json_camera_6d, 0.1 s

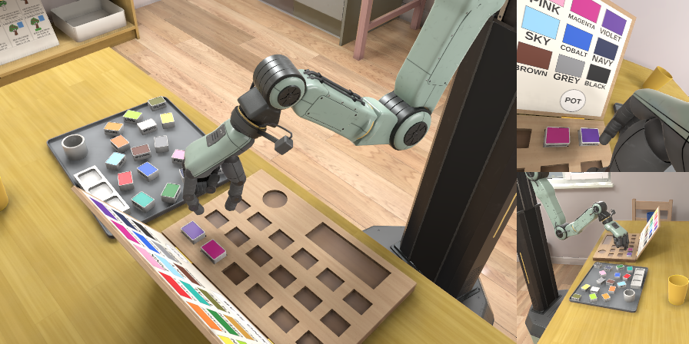R -81 61 906, 1 79 62, -99 11 -12, 22, tips 19 28 149, 20 85 150, 8 52 89, -13 48 80. Base. Camera 1607, 0 -73 -68
{"arm": {"position": [-0.081, 0.061, 0.906], "rotation": [0.166, 0.606, -0.778, -0.986, 0.111, -0.123], "gripper": 0.022, "thumb": [0.019, 0.028, 0.149], "index": [0.020, 0.085, 0.150], "middle": [0.008, 0.052, 0.089], "ring": [-0.013, 0.048, 0.080]}, "base": [0.000, 0.000, 0.000]}

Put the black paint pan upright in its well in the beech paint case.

{"arm": {"position": [-0.081, 0.046, 0.921], "rotation": [0.010, 0.605, -0.796, -1.000, 0.004, -0.010], "gripper": 0.022, "thumb": [0.019, 0.028, 0.149], "index": [0.020, 0.084, 0.150], "middle": [0.008, 0.052, 0.090], "ring": [-0.013, 0.049, 0.079]}, "base": [0.000, 0.000, 0.000]}
